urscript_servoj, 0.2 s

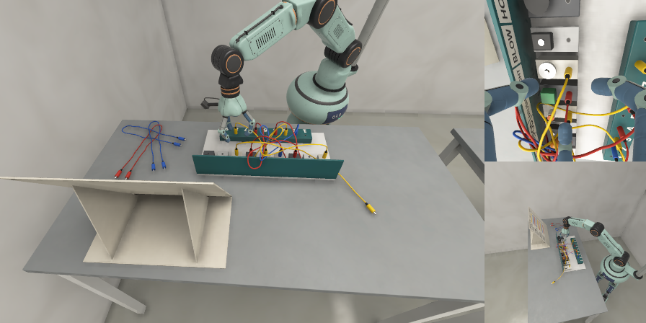R joints 84 46 62 17 69 157, 92 -638 145, 12 -2 -99, -39 92 -7, 67, tips 0 -41 143, 36 20 143, -36 21 143. Torso joints 255. Base. Camera 644 -931 688, -58 34 -74, 52 85 -2
servoj([1.4623, 0.8054, 1.0870, 0.2894, 1.2104, 2.7467])
rq_move(135)
set_thumb([0.000, -0.041, 0.143])
set_index([0.036, 0.020, 0.143])
set_middle([-0.036, 0.021, 0.143])
set_torso([0.255])
set_base([0.000, 0.000, 0.0000])

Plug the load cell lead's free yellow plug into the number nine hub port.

servoj([1.4610, 0.7880, 1.0864, 0.2850, 1.2222, 2.7272])
rq_move(169)
set_thumb([0.000, -0.032, 0.136])
set_index([0.025, 0.014, 0.132])
set_middle([-0.025, 0.015, 0.132])
